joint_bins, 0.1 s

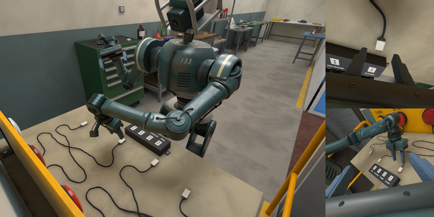R joints -8 37 70 143 -53 94 2, 241 -273 325, 53 80 -30, 75 -60 -28, 110. L joints 70 -4 -75 69 -94 101 78, 393 -98 77, -35 -6 -93, 11 -99 2, 50. Torso joints 407. Base. Camera 753 439 611, -67 -52 -53, -63 77 4

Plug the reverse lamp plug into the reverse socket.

128 128 128 128 128 128 128 255 128 128 128 128 128 128 128 115 128 128 128 128
